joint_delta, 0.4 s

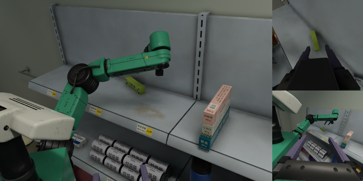R joints 45 34 11 124 -58 83 -13, 264 -74 1451, 3 100 -7, 100 -3 3, 80. L joints 150 48 -139 77 80 -115 103, 430 520 1391, -14 68 -72, 98 20 1, 54. Torso joints 888. Camera 270 -378 1810, 11 86 -50, 98 -17 -7

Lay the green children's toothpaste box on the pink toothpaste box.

R499500501501501501500500 L444587504484420500537500
